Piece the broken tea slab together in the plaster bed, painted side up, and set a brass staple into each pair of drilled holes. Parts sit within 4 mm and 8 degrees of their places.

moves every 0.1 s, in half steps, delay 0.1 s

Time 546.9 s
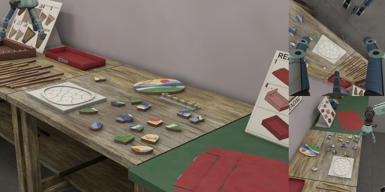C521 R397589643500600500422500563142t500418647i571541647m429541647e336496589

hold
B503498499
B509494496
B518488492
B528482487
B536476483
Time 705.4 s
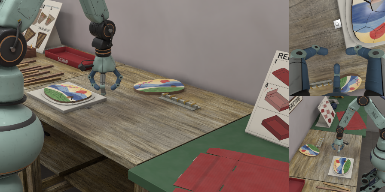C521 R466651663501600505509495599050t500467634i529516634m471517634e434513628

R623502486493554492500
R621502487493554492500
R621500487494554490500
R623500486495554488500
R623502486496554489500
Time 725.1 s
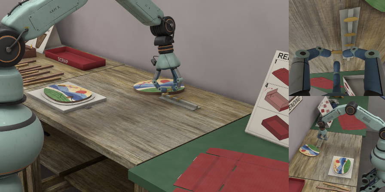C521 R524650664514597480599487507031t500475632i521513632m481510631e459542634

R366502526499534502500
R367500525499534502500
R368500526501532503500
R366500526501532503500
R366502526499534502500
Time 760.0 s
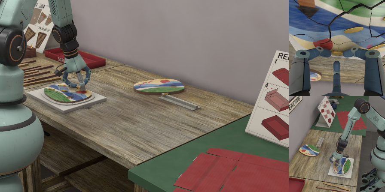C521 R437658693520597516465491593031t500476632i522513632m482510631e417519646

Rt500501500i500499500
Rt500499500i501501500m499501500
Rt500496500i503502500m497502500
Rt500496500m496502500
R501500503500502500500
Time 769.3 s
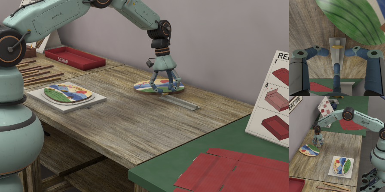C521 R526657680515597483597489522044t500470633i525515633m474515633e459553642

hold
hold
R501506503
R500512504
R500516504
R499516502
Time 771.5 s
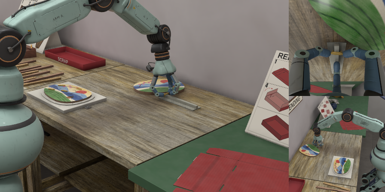C521 R526662680516597483597488523032t500474633i521513632m481511631e459556643

R500476500
R496468500
R475458496498494499500i499496499
R451454491498488499500
R417468487500482500500
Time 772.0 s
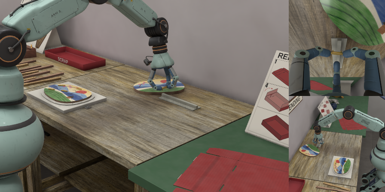C521 R523653680517597483596488526032t500474633i521513632m481511631e457550642

R391488481499476502500
R378498481499472502500
R376500480499472502500
R377500478499472502500
R378500479499472502500
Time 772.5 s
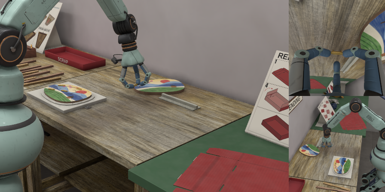C521 R492650675521597487587487548032t500474633i521512632m481511631e442528639

R377502478499472502500
R376500480499472502500
R378500481499474502500
R377500478501472503500
R378502479501472503500
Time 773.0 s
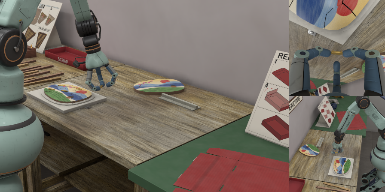C521 R458650670524597493571487569032t500474633i521512632m481511631e426515636

R382504481499474502500
R396512484499478502500
R416522485499482502500
R445526490499488502500
R469524495
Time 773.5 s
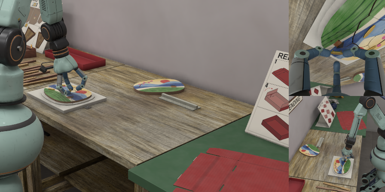C521 R431653665524597498555488583032t500474633i521512632m481511631e414510637

R487514498
hold
R500502500
hold
Rt500503498i499497500
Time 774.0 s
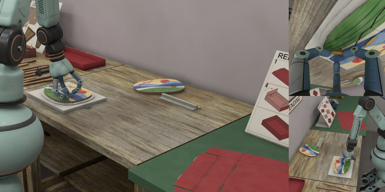C521 R428656665524597499554488583032t500474633i521512632m481511631e412512640

hold
hold
R500500500500498500500
R500502500500494500500
R500504500500494500500
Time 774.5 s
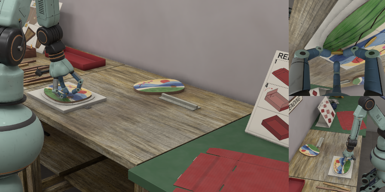C521 R428656665524597499553488584032t500475632i522513633m481511631e412512640

R500506500
R500506500498500499500
R500504500494500499500
R499502502489500499500i497496498
R501506503487502498500
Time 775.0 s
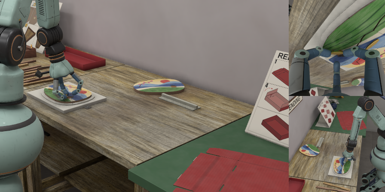C521 R428657665524597496551491585032t500475632i522513633m481511631e412513641

R499506502491502500500
R500504500496502500500
hold
hold
hold
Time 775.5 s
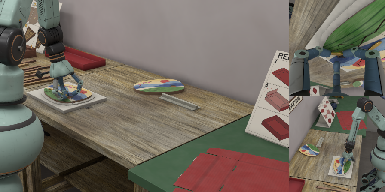C521 R428658665524597490552495585032t500475632i521513632m481511631e412515644

Rt500501500i499498500
Rt500501500i499500500
Rt500498500i502501500m498501500
Rt500497500i503501500m497502500
hold
hold
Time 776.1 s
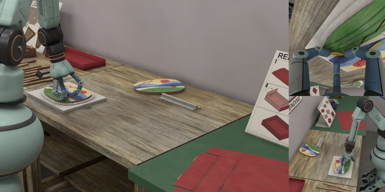C521 R428658665524597490552495585036t500472632i522514632m479512631e412515644

Ri502501501
Ri503501501
R500494500
R500482500
R500480500i501500501m498501501
R500488500
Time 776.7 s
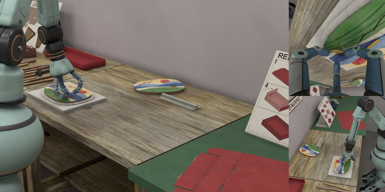C521 R428655665524597491552495585039t500471632i525515632m478512631e412514642

Ri499500500m498502501
Ri499500500m498501501
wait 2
Rt500505500i496497500m504498500
R498502499502500501500
R497502501504500500500t500505500i496497500m504498500
